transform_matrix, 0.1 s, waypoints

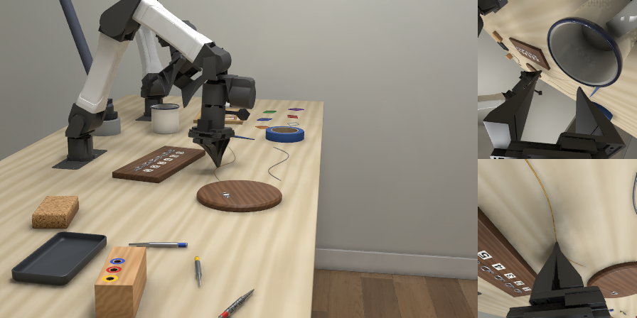R 424 -315 18, -4 -9 -100, 96 -26 -1, 0. L 215 37 108, 33 -73 -60, 52 67 -52, 75. Camera 753 -1812 432, -18 95 -26, 98 19 1
right matrix: 0.260 0.965 -0.037 0.424 0.961 -0.262 -0.090 -0.315 -0.097 -0.012 -0.995 0.018; gripper: 0.000
left matrix: -0.787 0.522 0.329 0.215 0.144 0.673 -0.725 0.037 -0.600 -0.523 -0.605 0.108; gripper: 0.075

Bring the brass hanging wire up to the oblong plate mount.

right matrix: 0.253 0.967 -0.020 0.417 0.961 -0.254 -0.107 -0.346 -0.108 0.008 -0.994 0.037
